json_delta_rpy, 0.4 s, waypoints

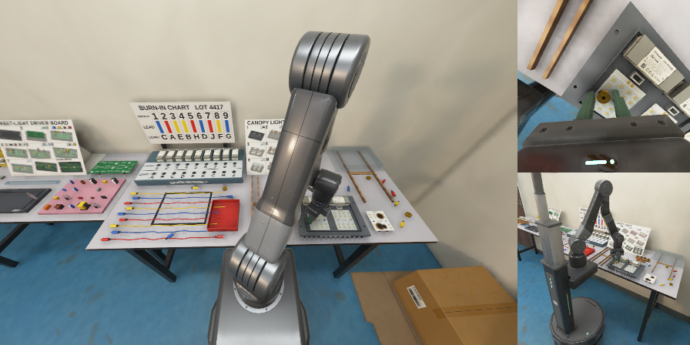R 293 -230 57, 1 0 -100, 70 -71 0, 32. Base. Head 0 45. Camera -88 -1 709, 71 0 -71, 0 -100 0

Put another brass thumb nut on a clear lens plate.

{"arm": {"position": {"x": 0.9, "y": -5.6, "z": 22.3}}}
